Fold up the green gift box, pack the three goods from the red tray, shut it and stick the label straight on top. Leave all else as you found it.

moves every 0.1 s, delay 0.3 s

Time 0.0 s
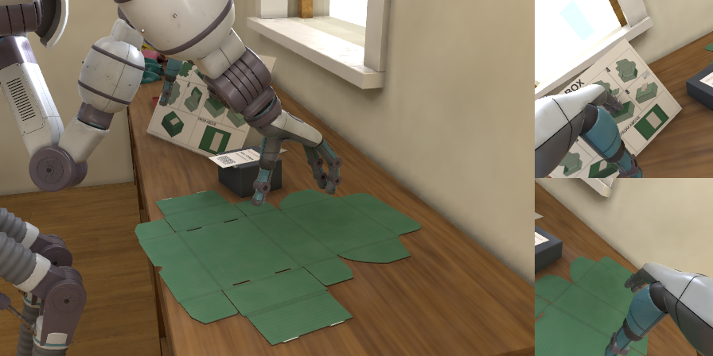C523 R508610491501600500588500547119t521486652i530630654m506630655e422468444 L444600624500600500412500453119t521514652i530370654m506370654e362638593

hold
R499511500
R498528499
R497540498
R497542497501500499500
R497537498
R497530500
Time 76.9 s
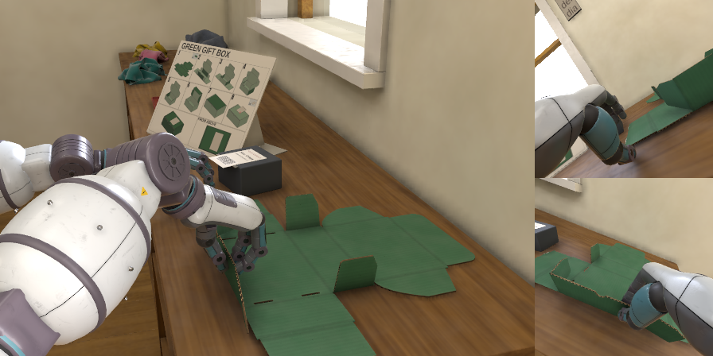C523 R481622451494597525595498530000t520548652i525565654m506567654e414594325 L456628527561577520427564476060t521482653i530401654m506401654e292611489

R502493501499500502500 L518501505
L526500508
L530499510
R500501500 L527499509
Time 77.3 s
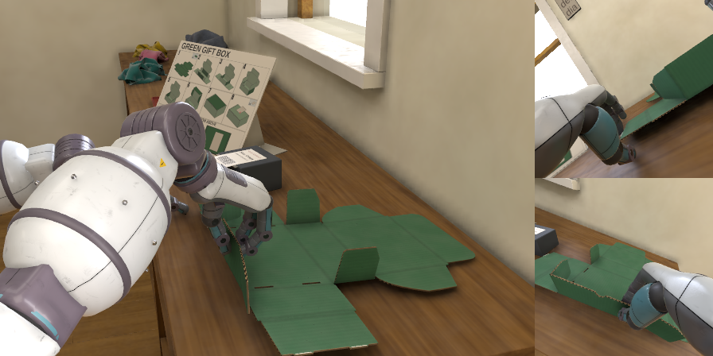C523 R482616451487596523595505530000t520548652i525565654m506567654e420592328 L457628527561577520427564476060t521482653i530401654m506401654e294612490

L516494504
R499501500 L504487499
R498505499501500499500i504480491 L498479494
R496510499501500497500 L499474491
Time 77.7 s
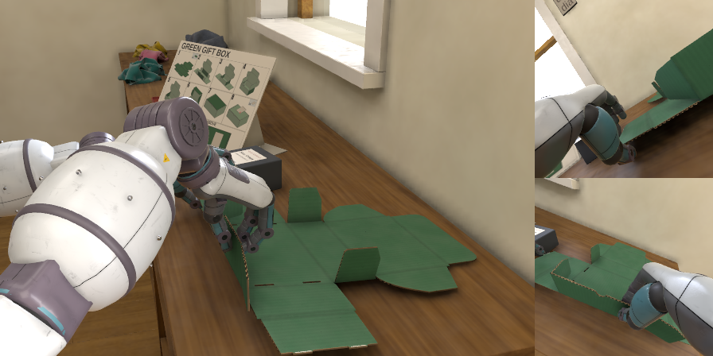C523 R483615452486597522595506530000t520548652i525566654m506567654e421592328 L469628531561577520427564476060t521482653i530401654m506401654e306614494

R496513498501500496500 L501472488e503501500
R496514499501500496500 L503470485e504500508
R497516499501500496500 L504470481e507501505
R497516500501500495500 L506471478t501499500e511503497
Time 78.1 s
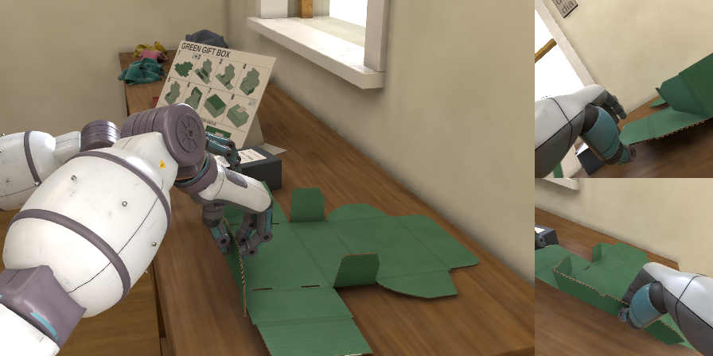C523 R482617452488597523595504530000t520548652i526566654m506566654e419593327 L470620530561577520427564476061t521483653i530401654m506401654e307614494

R497514499501500496500m500493497 L508473474e513502500
R498513499501500498500 L509476472e514502501
R499509499 L509482473e514502502
L509486474e513502503
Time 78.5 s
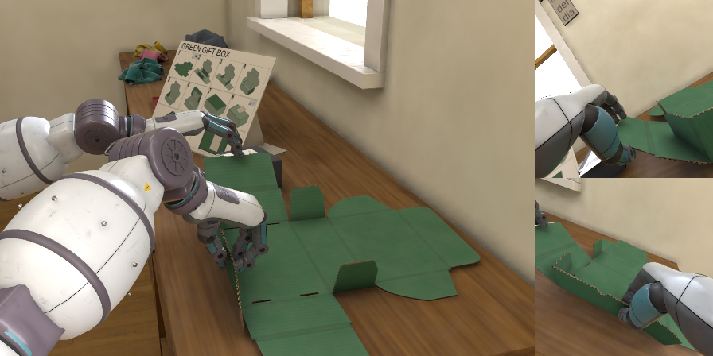C523 R481622451493597525595499530000t520548652i526566654m506566654e413595325 L472609523561577520427564476061t521483653i530401654m506401654e310615495

L508490477500500500500t502498499e512502499
L507492480e510501500
L497496486498500504500e506499507
L486499492497500509500t501499500e502498512
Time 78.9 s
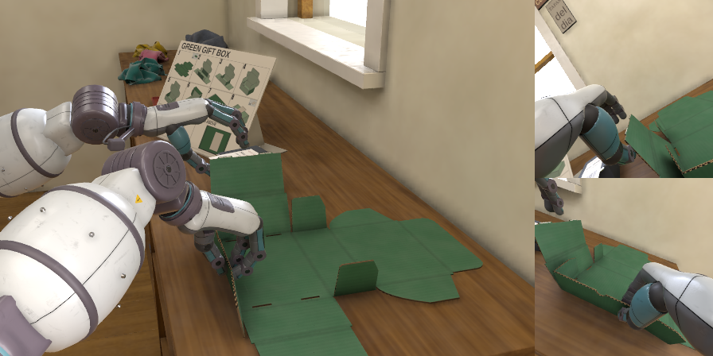C523 R480625451497596527595495530000t520548652i526566654m506566653e411595324 L475600510561577520427564476061t521483653i530401654m506401654e316616496

L481500495496500511500e500498513
Ri503479490m500494497 L483499495495501512500t501500501e505498511
L497501492492501512500t500501501e520500508
L512503487489502512500t499501500e536501506
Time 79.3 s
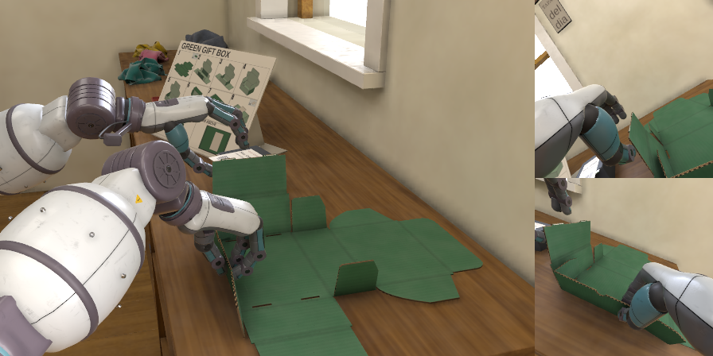C523 R480625451497596527595495530000t520548652i526565654m506566653e411595324 L475598504558579519425561475059t522481652i530401654m506401654e319616498

Ri500482492m501495498 L520504484487502512500t499501500e544499511
L521503484487502512500e545497510
L520503485487503512500e543496504
R500504501500499500500i496485493 L519503484487503512500e541494508
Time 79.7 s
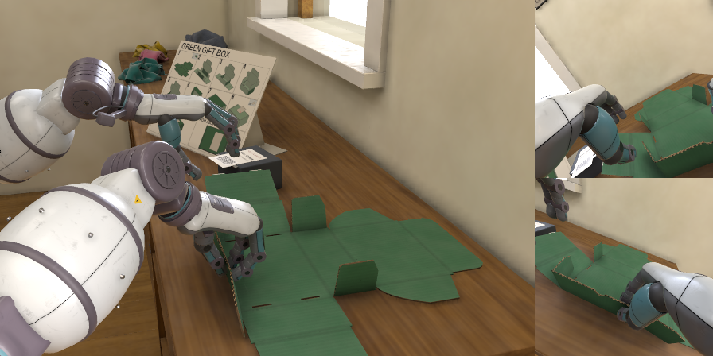C523 R480625451497596526595495530000t522548652i530565654m505566653e411595324 L470599501544589511416545471060t522482653i530401654m506401654e326615501

R500504501 L519503484487502512500e540491515
L520505484488502511500e538491512
Ri497482492m500494497 L523510479491502509500e534490512
L525517473495502507500e530491506
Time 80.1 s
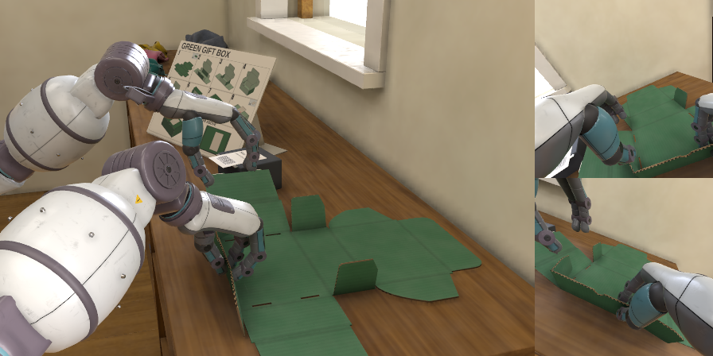C523 R480626451497596526595495530000t524548652i534566654m506566654e411595324 L479601492526596490408521467061t522483653i530401654m506401654e344614505

L527521469499501506500e529491505
L526522469500501504500e527491505
L517514481501501502500e516494503
L506506494e505498500
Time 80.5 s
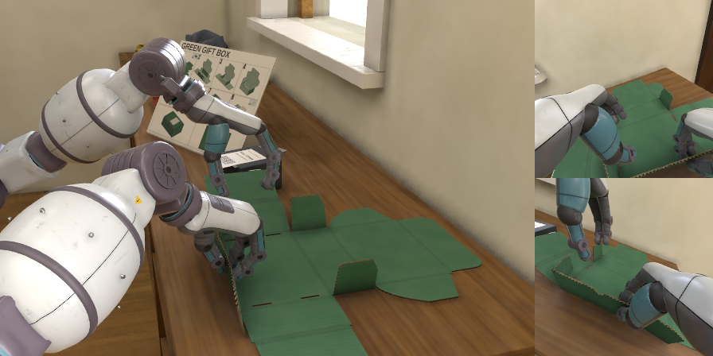C523 R480626451497596526595495530000t523549652i533566654m506566654e411595324 L486604484513597477405505468061t521483653i530401654m506401654e358610509

hold
hold
L501522496499502500500t500504500i500497500m500496500
L502544490499505500500t500507500i500493500m500493500
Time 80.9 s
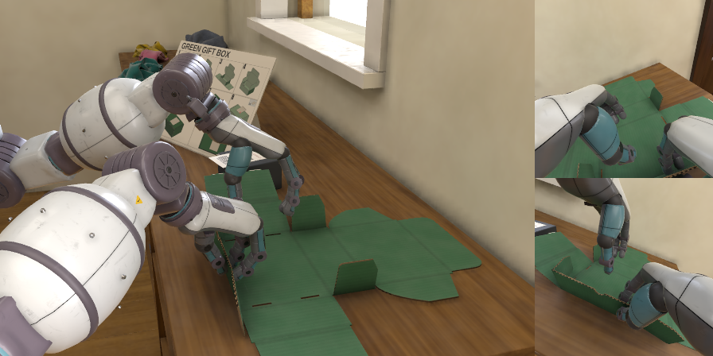C523 R481626451497596526595495530000t523548652i533566654m505566653e411595324 L494611474507597478405500469061t521483653i530401654m506401654e366607510

L502554487500504500500t500510500i500490500m500490500
L503547488t500508500i500492500m500492500
L502537492
L501524498
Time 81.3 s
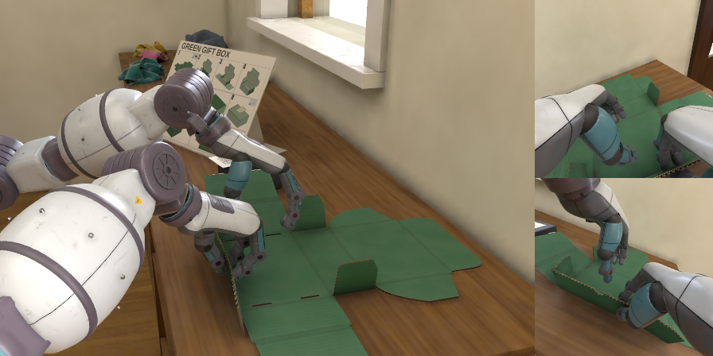C523 R480626451497596526595495530000t523549652i533566654m505566653e411595324 L494621472506597477404499472067t521486653i530398654m506398654e363608509

L500515500t500501500
Lm500497502
Lt500501500m499496502
Lm499496503
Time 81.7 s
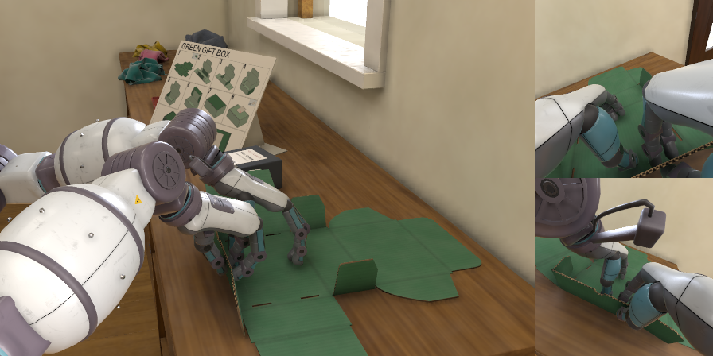C523 R480626451497596526595495530000t523549652i533566654m505566653e411595324 L495634469507597477404501474081t521493653i530391654m506392653e359610506

Lm499495503
R504503502499502501500
R507503503499504501500 Lt500501500m499494503
R509503503500504501500 Lt500502500m499494503
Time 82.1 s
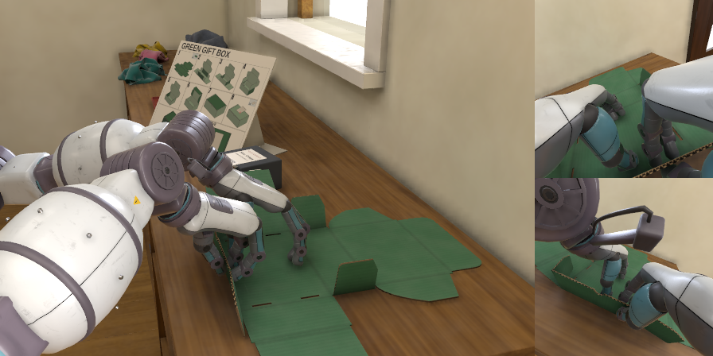C523 R480626451497596527595494530000t523549652i533566654m505566653e411595324 L495634469508597478404502474082t521493653i530390654m506392653e359610506

R508503503 Lm499493503
R506504503500501500500 L500513500498501503500
Rt501527489i496481492m501494498 Lm498492503
Lt500503500
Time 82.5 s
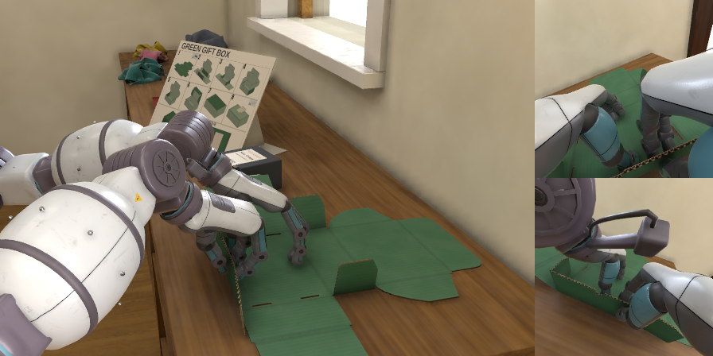C523 R481625451498596526596495526000t523549652i533566654m505566653e411596326 L495634469509597478404503474081t521493653i530390654m506392654e359611506

R504504502 Lm499491503
hold
Lm499490503
R503504501t501521492i498486494m500496498 Lt500503500m499489503
R500502501t500507498i499495498m500499499 Lm499489502
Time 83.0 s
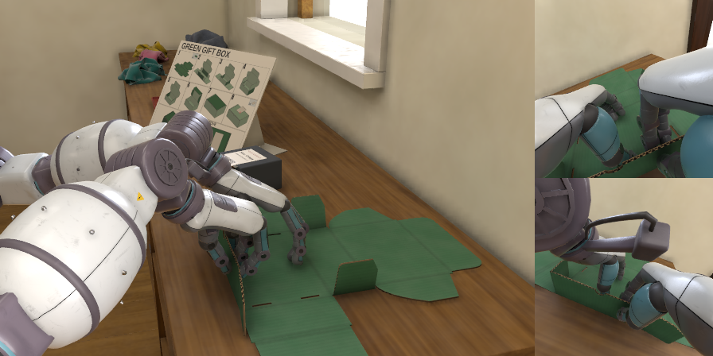C523 R482625452498596526597495525000t523548652i531565655m506566654e411597327 L495634469510597478403504474082t521494653i530390654m506392654e359611506

R498501500t500499500i501500500m500501500 Lm499488502
R498501500i501500500
Rt500499500i500501500 Lm499487502
Rm500501500 Lm499486502
Rt500498500i500503500m500503500
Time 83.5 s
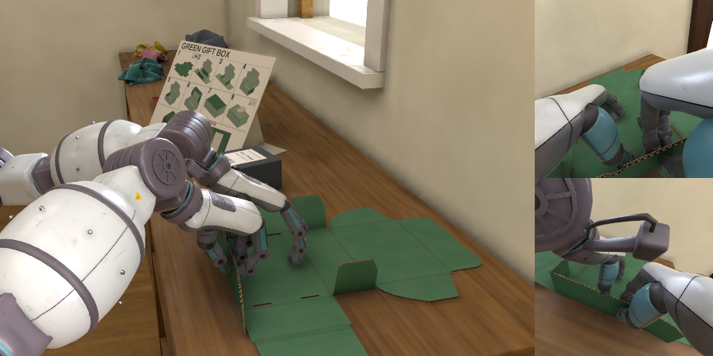C523 R481625451498596526597495525000t522547653i531566655m506567654e410597326 L495634469510597478404504474083t521495654i530390654m506392654e358611506

Rt500493500i500508500m500508500
Rt500488500i499512500m500511500 Lt500501499m499485501
R503502500t500491500m500509500
R504502500t499496500 Lt500500499
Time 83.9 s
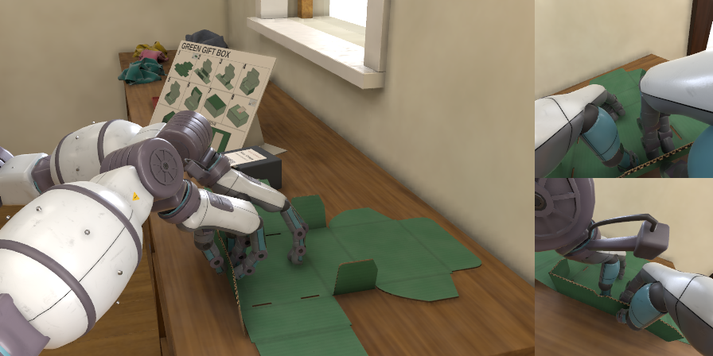C523 R481625451498596526597495525003t522545653i531568655m506569654e410597326 L495634469510597478404504474084t521495653i530390654m506392654e358611506

Rt499500500 Lm499485502
R503502501 L501513501t500499500m499484502
Lt500499501
hold
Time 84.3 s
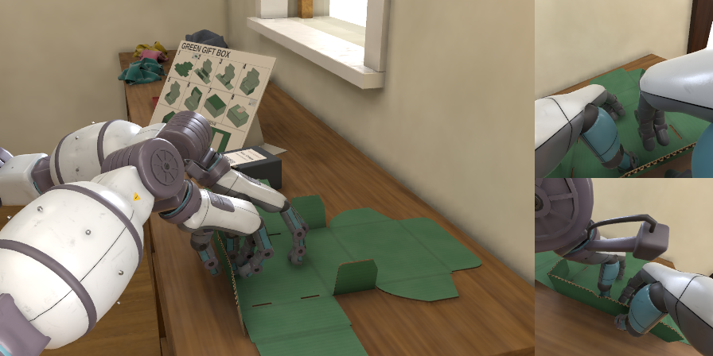C523 R481625451498596526597495525024t522535653i530579655m506580654e410597326 L495634469510597478404504474084t521496653i530390654m506391654e358611506

R501493500t500498500i499503499m500503500e505497499 Lt500499501m499484502
R500473500e512494499
R503460499499498500500i500503500e519489499 Lm499483502
R510467496497492499500
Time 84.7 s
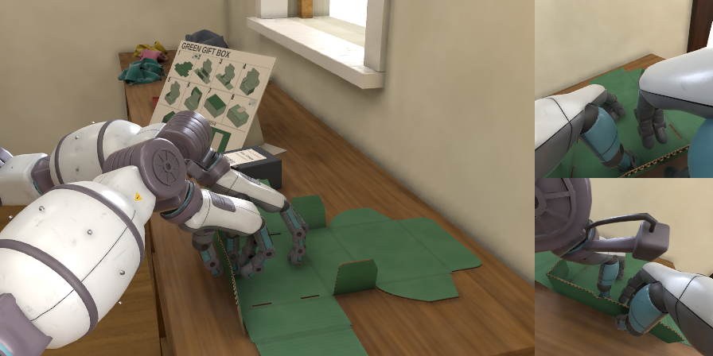C523 R481625451498596526597495525025t521535653i530580655m506580654e410597326 L495634469509597478404504474084t522495653i530390654m506391654e358611506

R518481494495487499500
R522490492495483499500
R524492492495482498500
R525493491495482498500
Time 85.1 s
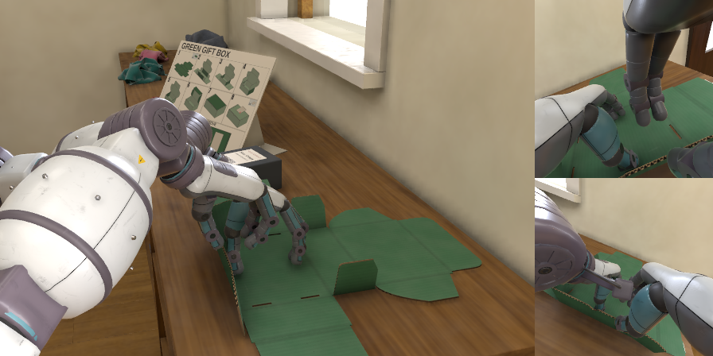C523 R483611450498597524594494532029t521533653i530583655m506583654e417592325 L495634469510597478404504474084t522494654i530390654m506389654e358611506

R524492492495482498500 Lt500499499
R524492492495482498500
R524493492495482498500
R524493492495481498500 Lt500501500
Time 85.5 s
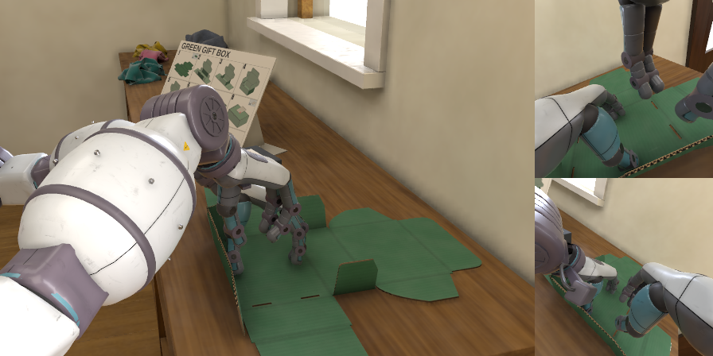C523 R492607446497599515583494556030t521533653i530583655m506583654e428582320 L495634469510597478404504474084t522494654i530390654m506389654e358611506

R524492492495482498500
R524493492494482498500
R524496494495482499500
R524501501497482502500 Lm498486501
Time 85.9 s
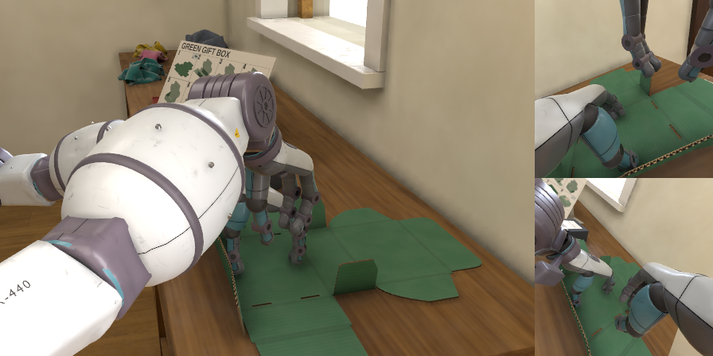C523 R501603442498600506565497576030t521533653i530583655m506583654e437572317 L495634469510597478404504474083t522494653i530390654m506389654e358611506

R524507507498482505500
R524509510498482507500 Lt499501501m498486502
R524510511499483507500
R524510511499483507500
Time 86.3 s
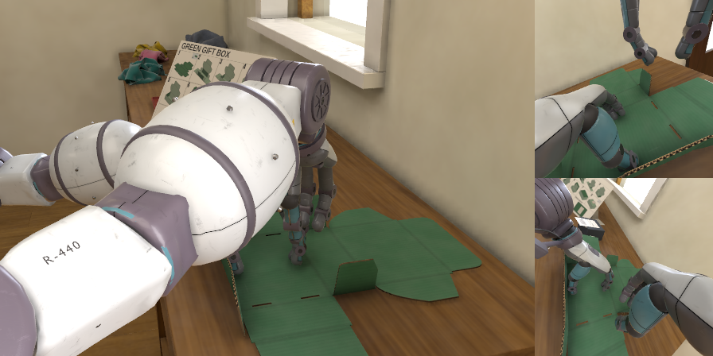C523 R510602441497600499542502591030t521533653i530583655m506583654e445564320 L495634469510597478404504474084t522494653i530390654m506389654e358611506

R524510510498482506500 Lm499487502
R524509511498482506500 Li500501501m500495501
R523510511498482506500 Lt500494500i500505501m500502500
R523510511498483506500 Lt500488500i500509500m500505500
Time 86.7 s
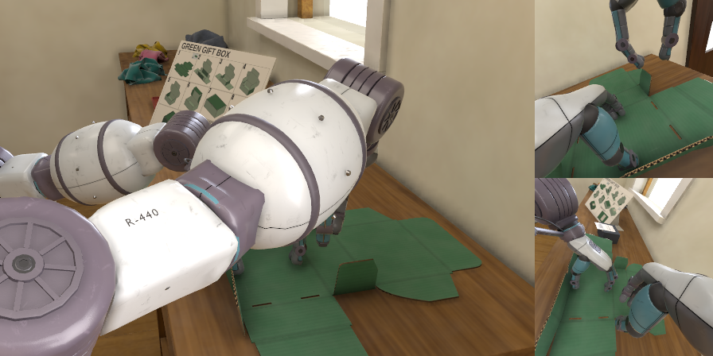C523 R519605445488599495516507598030t521533653i530583655m506583654e454562333 L495634469510597478404504474084t521494654i530390654m506389655e358611506

R523510511498483506500 Lt500481499i500511499m500507500
R523509511497482506500 Lt500483499i500506499
R519508510498485505500 Lt500491500i500499501m499504501
R510504506499492503500 Lt499501500i500494501m499502501
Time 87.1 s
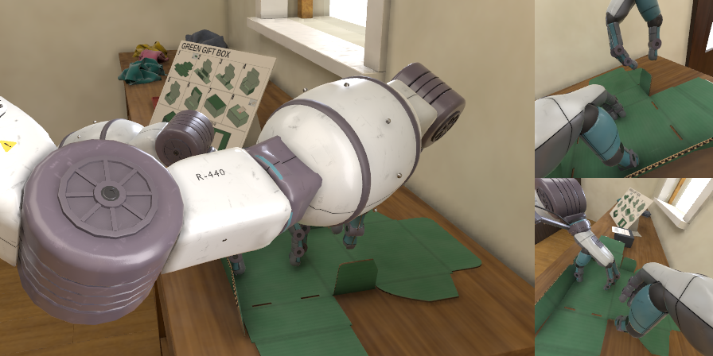C523 R528609449481598489489509599030t521533653i530583655m506583654e463558351 L495634469509597478403503474077t522492654i530397655m506390653e359610506

Lt499505500i500494500
Lt499507500i500495499m499500501
R502501499499500499500 Lt499508500
R501506500 Lt499509500i500497500
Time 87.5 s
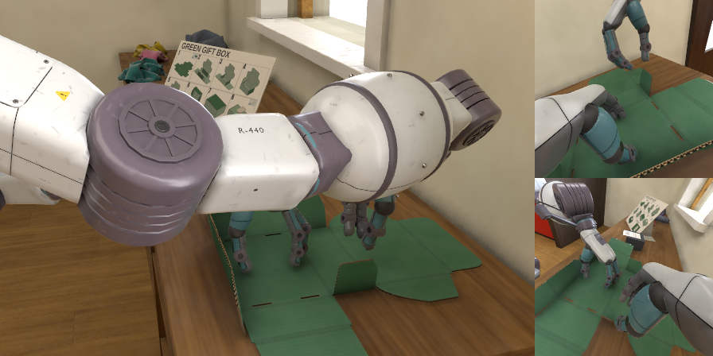C523 R534611452477596484471509595030t521533653i530583655m506583654e469552371 L496634469508597478403502474068t523482653i530397655m507391653e359610506

R497519498 Lt499509500
R493530495 Lt499508500i500498500m499499502
R492534494500501500500 Lt499508500
R494528495
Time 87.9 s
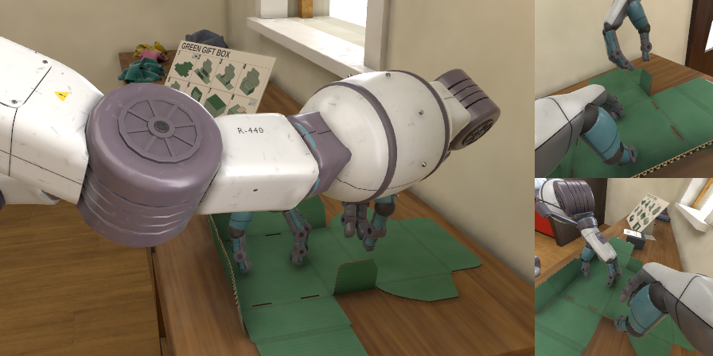C523 R534612451478596483471510595030t521533653i530583655m506583654e469552371 L496634469508597478403502474072t523484653i530392655m506391653e359610506

R497516498
R500505500 Lt499506500
hold
hold
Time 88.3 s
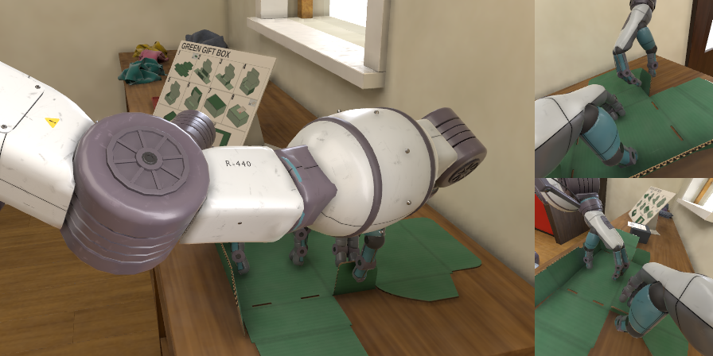C523 R530624449478596483472510596030t521533653i530583655m506583654e466558369 L496634469508597478403502474076t523488653i530391655m506391653e359610506

Li500499500
hold
hold
R500501500
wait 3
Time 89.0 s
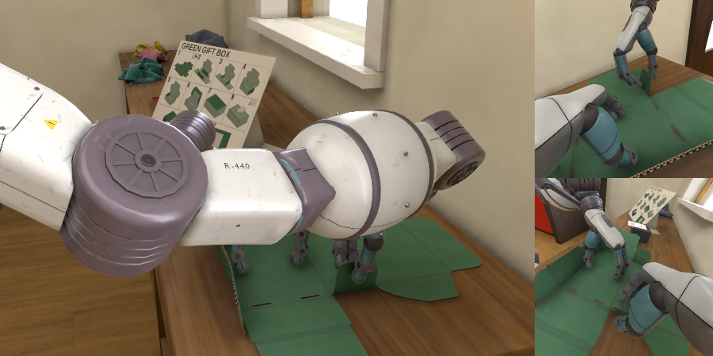C523 R530624449478596483472510596030t521533653i530583655m506583654e465558369 L496634469508597478403503474077t523489653i530390655m506391653e359610506

Rt500503500i500497500m500498500
Rt500505500i500495500m500495500
Ri500495500
Rt500504500i500495500m500495500
Rt500503500i500495500m500495500
